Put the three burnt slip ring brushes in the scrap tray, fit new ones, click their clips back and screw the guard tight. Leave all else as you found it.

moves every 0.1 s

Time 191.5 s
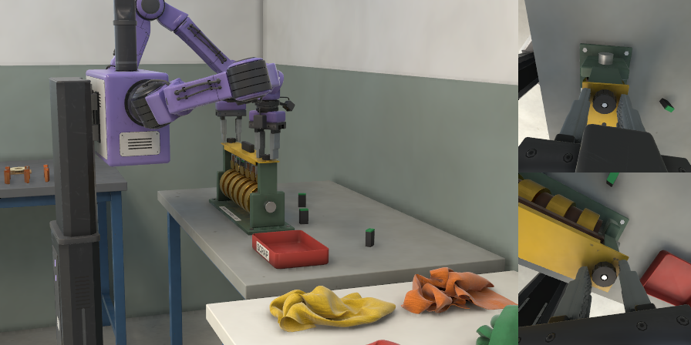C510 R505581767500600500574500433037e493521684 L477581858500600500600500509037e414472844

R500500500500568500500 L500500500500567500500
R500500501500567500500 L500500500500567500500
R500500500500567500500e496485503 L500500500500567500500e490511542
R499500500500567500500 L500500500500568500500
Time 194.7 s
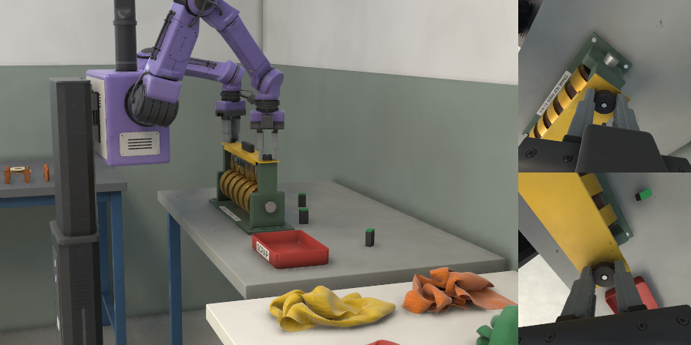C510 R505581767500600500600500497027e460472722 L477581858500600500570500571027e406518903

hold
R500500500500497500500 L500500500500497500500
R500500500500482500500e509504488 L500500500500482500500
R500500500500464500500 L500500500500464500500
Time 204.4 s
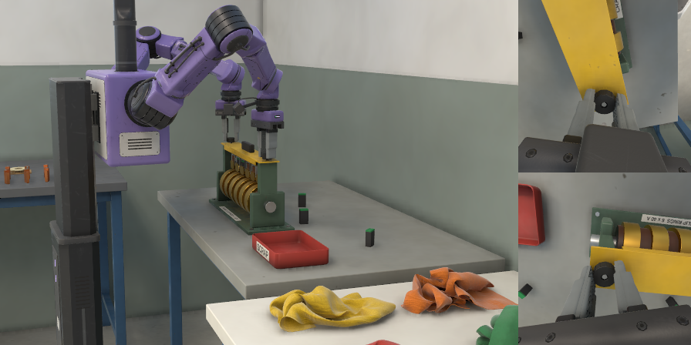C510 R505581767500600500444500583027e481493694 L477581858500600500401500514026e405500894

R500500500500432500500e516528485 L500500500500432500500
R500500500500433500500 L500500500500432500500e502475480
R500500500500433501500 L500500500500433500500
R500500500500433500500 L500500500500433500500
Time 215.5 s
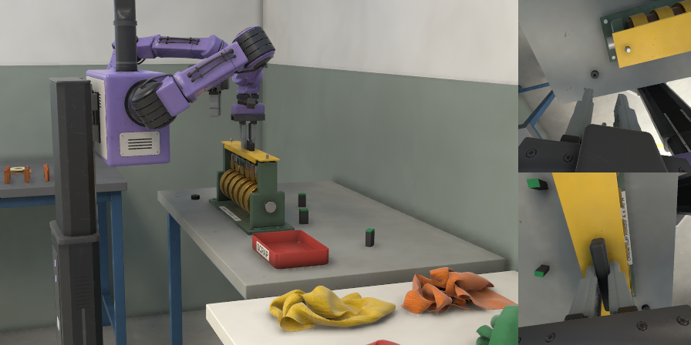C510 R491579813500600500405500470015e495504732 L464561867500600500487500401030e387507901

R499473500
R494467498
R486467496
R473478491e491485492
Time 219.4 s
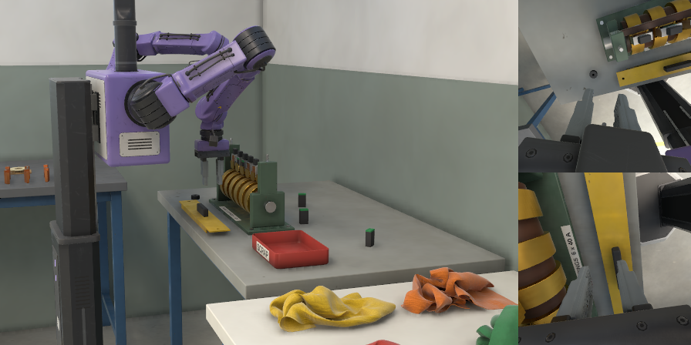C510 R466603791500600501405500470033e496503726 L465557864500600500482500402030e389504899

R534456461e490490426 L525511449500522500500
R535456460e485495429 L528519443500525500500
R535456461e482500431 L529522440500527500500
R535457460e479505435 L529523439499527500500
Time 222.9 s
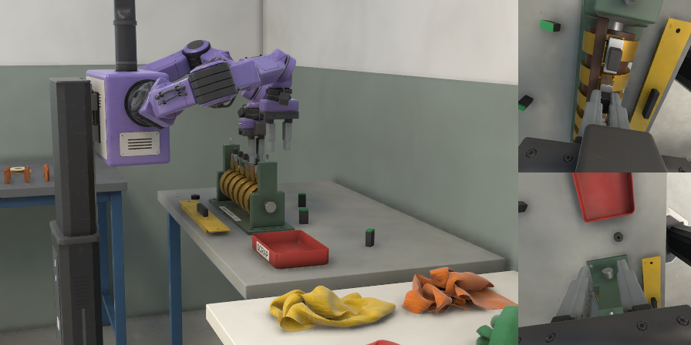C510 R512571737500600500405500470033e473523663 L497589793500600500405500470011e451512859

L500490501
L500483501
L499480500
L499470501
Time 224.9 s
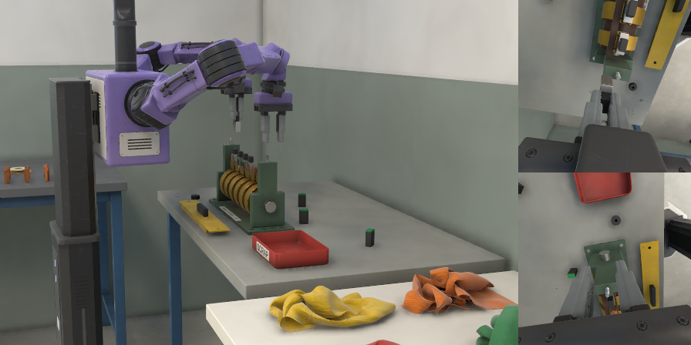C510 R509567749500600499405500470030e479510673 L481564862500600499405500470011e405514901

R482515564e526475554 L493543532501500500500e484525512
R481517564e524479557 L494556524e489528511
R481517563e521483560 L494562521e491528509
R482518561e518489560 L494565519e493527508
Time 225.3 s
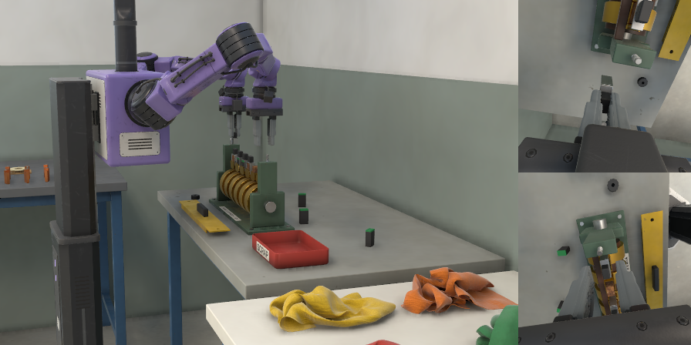C510 R502573774500600499405500470030e488502694 L479582875500600500405499470011e401523905

R483521556e516495557 L494566519e494526506
R487528544e514503547 L495566519e497525505
R491534530e512509535 L496565518
R495535516e510512522 L497560514
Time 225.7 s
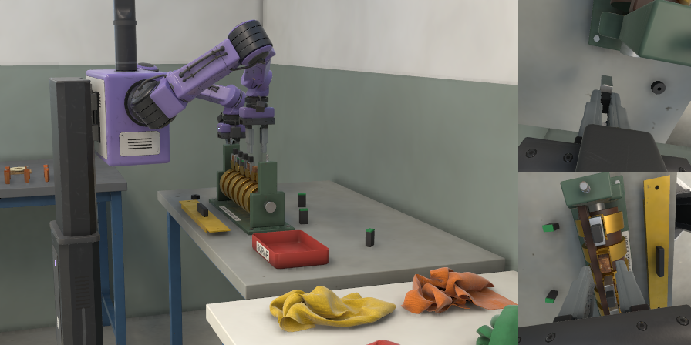C510 R498581790500600499405500470030e494501712 L477602881499600499405499470011e400532907

R498531507e509512513 L497553509
R500524502e507510506 L499540505
R500519500e505508504 L499529502
R500514499e503506502 L500517500
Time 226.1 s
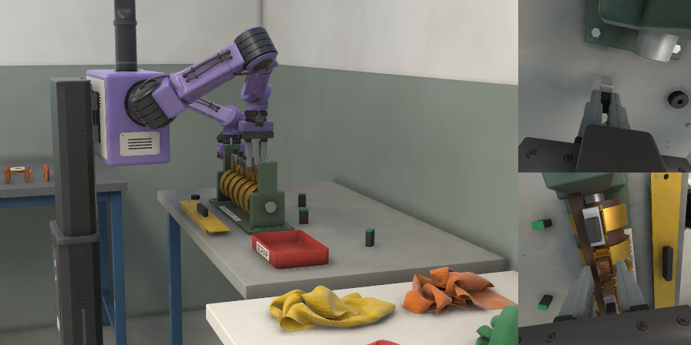C510 R497592793500600500405500470030e497505715 L476621884500600500405500470011e401537907

R500509499e502504501 L500510499
R500505499
R500502500
hold
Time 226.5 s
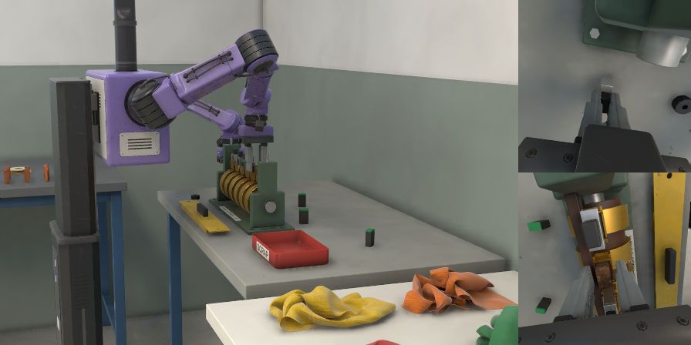C510 R497594793500600500405500470030e497506716 L476624884500600500405500470011e402537907

R500500500500500500482
hold
hold
hold
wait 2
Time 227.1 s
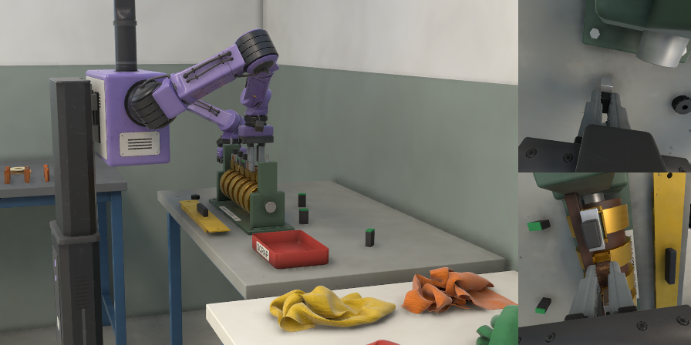C510 R497594793500600500405500470015e497506716 L476624884500600500405500470011e402537907

L500501500500500500518
hold
hold
hold
R500496500 L500499500
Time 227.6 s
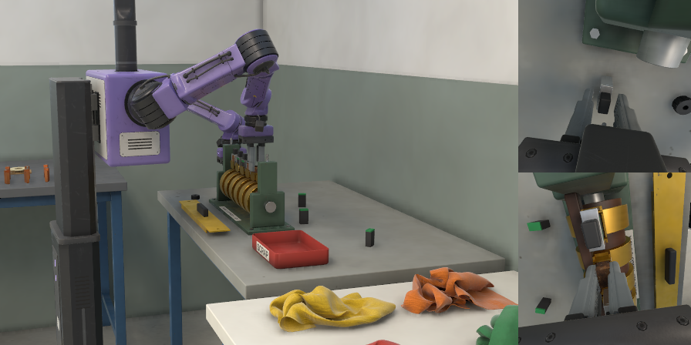C510 R497594793500600500405500470015e497506716 L476624884500600500405500470029e402538907

R500490500
R500479500
R500468500
R500457499e490485490 L500495500
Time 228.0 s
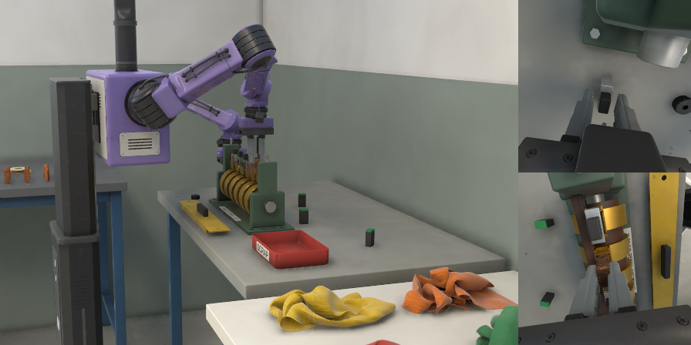C510 R497587793500600500405500470015e495503714 L476624884500600500405500470029e402537907

R501451497e488484487 L500486500
R503451487e487485478 L501471497
R507457472e486489466 L501457493
R511466456e485497453 L502445487
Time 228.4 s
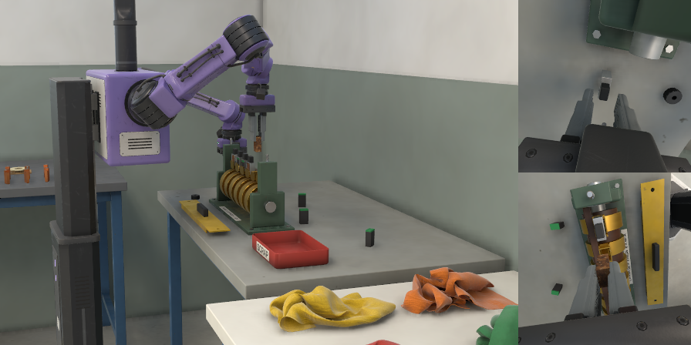C510 R498572789500600500405500470015e491498707 L477616883500600500405500470029e400535907

R514477444e485507444 L504439482
R516487438e484515441 L505436478
R517496436e483523440 L506436476
R516506436e482530443 L506439477
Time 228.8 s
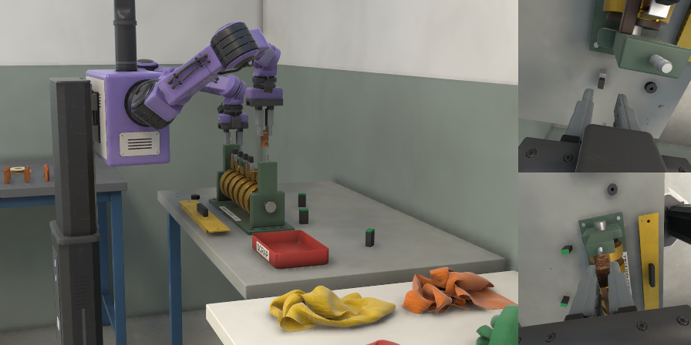C510 R504565766500600501405500470015e485502687 L478591876501600500405500470029e400528907

R516516438e482538446 L505443478
R515525440 L505452478
R515532442 L505464477
R514536443 L507478468
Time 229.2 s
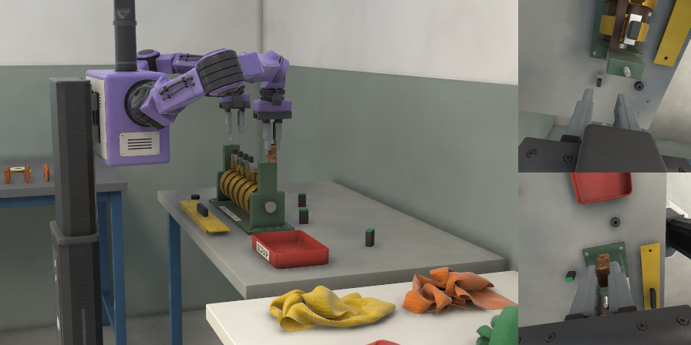C510 R509574745500600501405500470015e478517668 L480575867500600500405500470029e403519904

R514537444 L511489455
R514537445 L514497442e537483483
R514538444 L515503436e543485478
R514539444 L515508434e545488475
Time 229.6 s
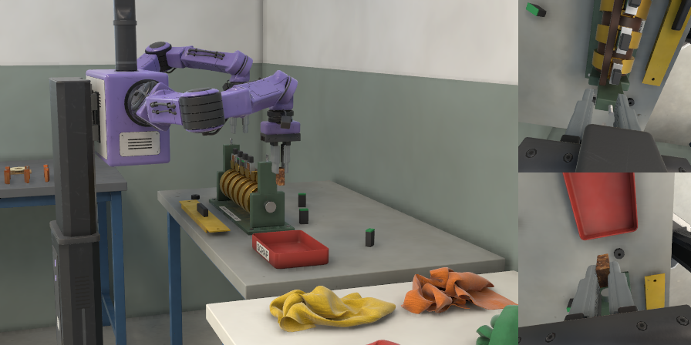C510 R513586725500600501405500470015e467537657 L484574848500600500405500470029e415513898

R514539444 L515511434e545489471
R514538445 L515512434e546492467
R514537445 L515513434e545495464
R513536446e469533498 L515512436e543498462
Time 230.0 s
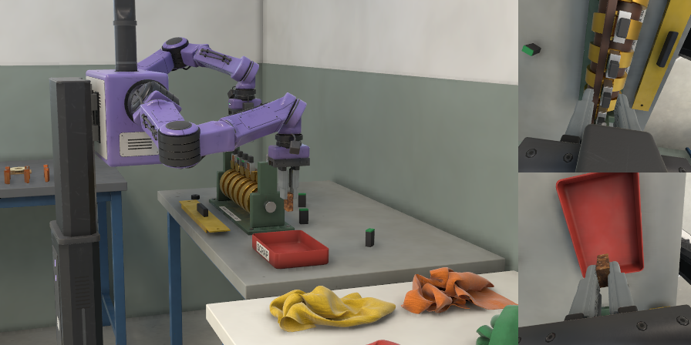C510 R518598708500600501405500470015e455556654 L488577827499600501405500470029e431509886

R512535449e474527500 L514512440e538499461
R510529457e480521501 L512510450e530501466
R507521469 L509507464e521501474
R504512482 L506504479e512502485
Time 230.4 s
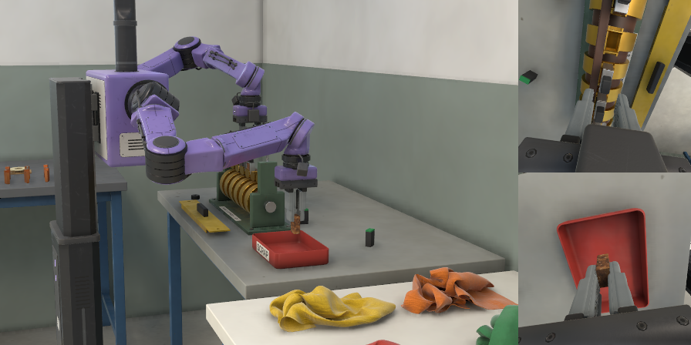C510 R521609692500600501405500470015e447564654 L493581807499600501405500470029e442509873

R502505492
hold
R500500500
hold
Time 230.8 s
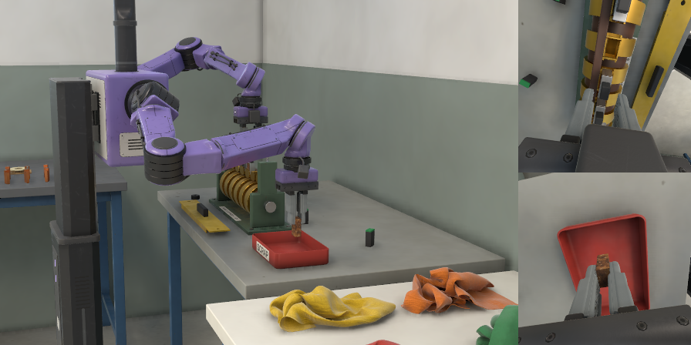C510 R522609691500600500405500470015e447565654 L493582806500600500405500470029e444509872

hold
R500507500 L499506500
R500515500 L499512500
R500525500 L499517500
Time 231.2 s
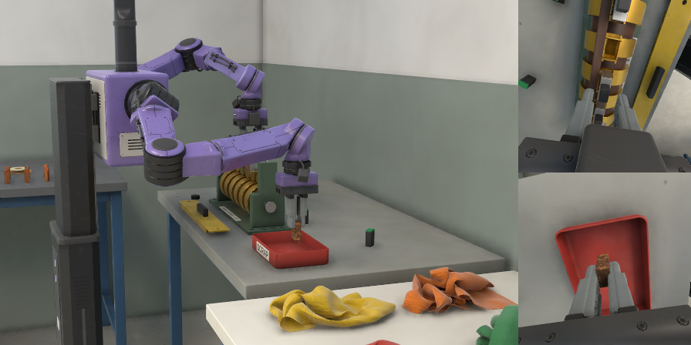C510 R521613691500600500405500470015e447565654 L493584806500600500405500470029e444510872

R500530500e495512504 L500518500
R500529500e495514505 L500515500
R500525500e496511504 L500510500
R499517500
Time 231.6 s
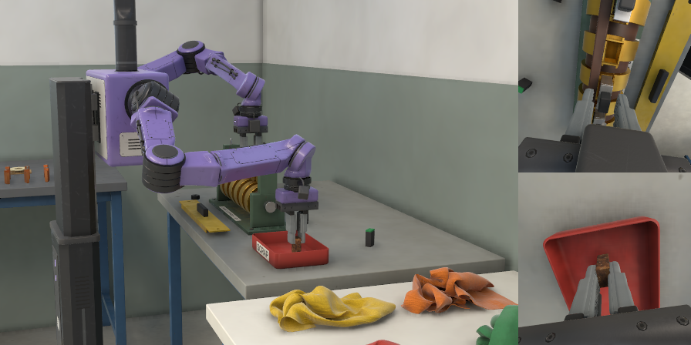C510 R522623691500600500405500470015e445569656 L493589806500600500405500470029e445512872

R499511500
R499505500
hold
hold
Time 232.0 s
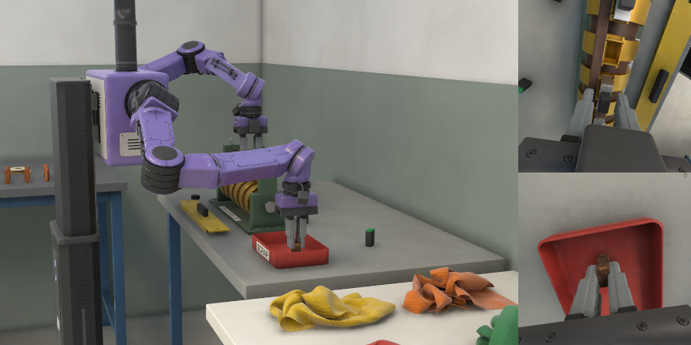C510 R521625691500600500405500470015e445570656 L493589806500600500405500470029e445513872

L500500500500500500470
hold
hold
hold
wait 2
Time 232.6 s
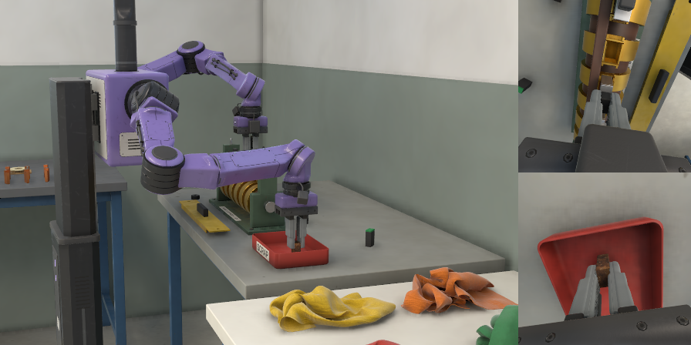C510 R521625691500600500405500470015e445570656 L493589806500600500405500470011e445513872

R500500500500500500519
hold
hold
hold
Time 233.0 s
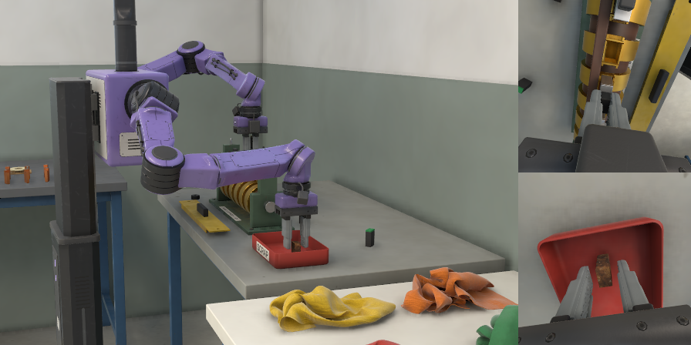C510 R521625691500600500405500470034e445570656 L493589806500600500405500470011e445513872

R500495501 L500497500
R500486501 L500493500
R498474507 L500487500
R495462517e508484495 L499480500
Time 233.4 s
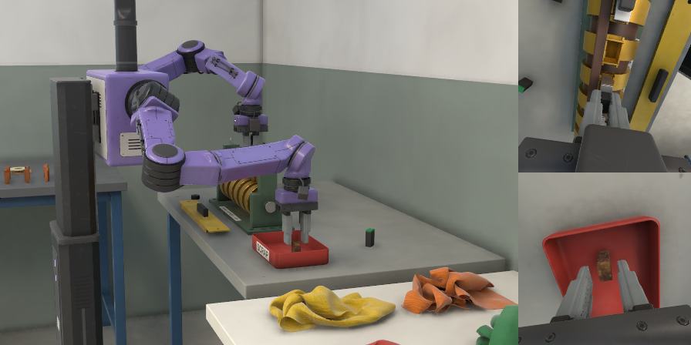C510 R521621691500600500405500470034e446568655 L493587806500600500405500470011e445511872

R491457531500500500496e514480495 L499475500e494491501
R488458544e521474496 L499464501e492486501
R486461552e527467498 L497458510e485483506
R485463556 L490460522e478483515
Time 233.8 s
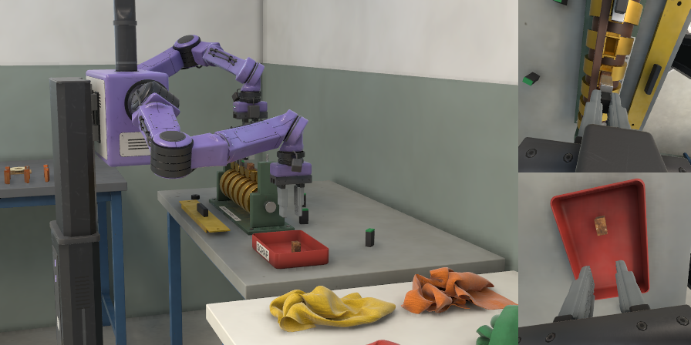C510 R518606705500600500405500470030e452559654 L493576807500600500405500470011e442507872

R484465556 L483469538e469489528
R484465557 L477479551e461496537
R484465557 L474486560e455502541
R485464558 L472491563e452507541
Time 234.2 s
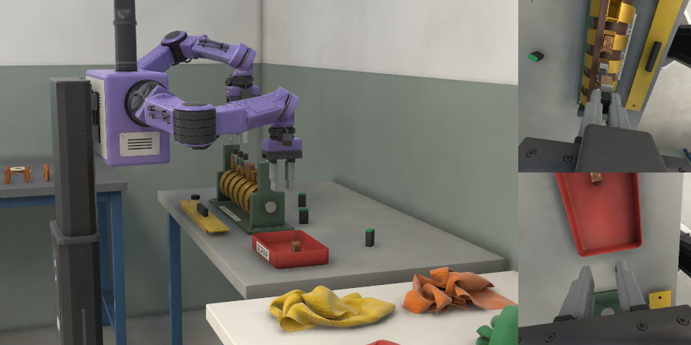C510 R513594724500600499405500470030e465542656 L486567822501600499405500470011e429505884

R484465558 L471492563e449510538
R484465557 L471492563e448514534
R484466557 L471494563e447517530
R485467558 L471496563e448521526
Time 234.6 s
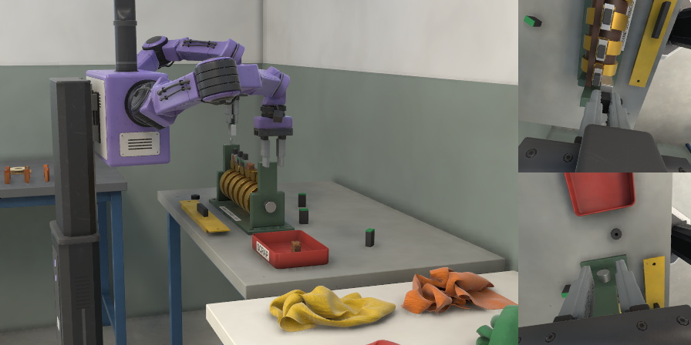C510 R509583742500600499405500470030e477518667 L478564842501600499405500470011e411509898

R485472561 L473501559
R484480563e520458555 L477508552
R483490565e519467559 L482521542
R483498566e519475562 L486538532
